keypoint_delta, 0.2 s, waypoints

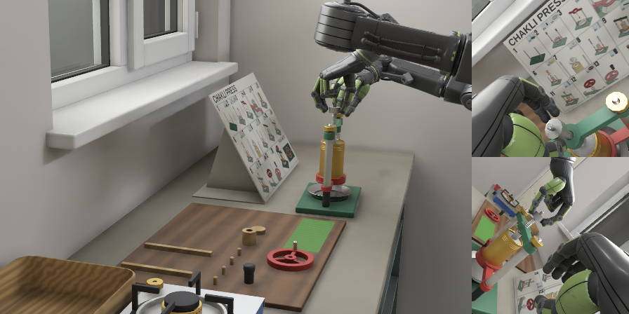R 305 380 2002, -44 80 -41, -36 -58 -73, 30, tips 15 25 124, 21 69 125, 4 70 125, -12 70 122, -28 72 109. L 245 344 1814, -4 100 2, 97 5 -26, 28, tips 14 -24 125, 24 -68 125, 6 -68 125, -10 -40 64, -21 -39 57. Base. Camera 588, 1 25 97, 100 -2 0

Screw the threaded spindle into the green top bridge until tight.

R500501500502502504498497497t500500500i500501500m500500500r500500500l500500500 L502501504494500515503500468t501498500i500500500m500500500r500500501l500500502 B500500500
